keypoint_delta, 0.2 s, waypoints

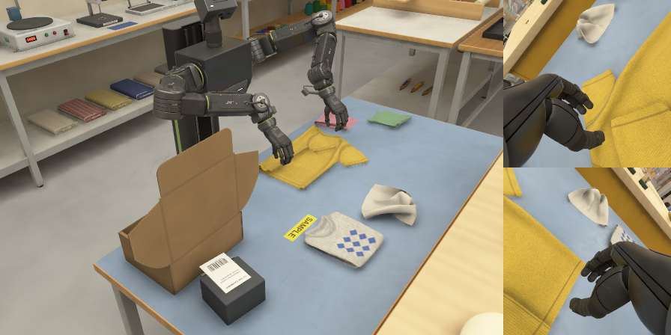R 72 797 1276, -1 100 0, 76 1 -64, 33, tips 13 16 104, 18 62 105, 4 62 105, -10 63 102, -23 65 92. L 276 791 1482, 0 100 1, -60 -1 80, 34, tips 13 -16 104, 18 -62 106, 4 -63 105, -11 -63 102, -23 -64 92. Base. Camera 882, -2 55 84, 100 4 0

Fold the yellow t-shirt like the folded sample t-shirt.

R522505481504500497497499503t500500500i500500500m500500500l500500500 L522505466504500499497499494t500500500m500500499r500500499l500500500 B500500500
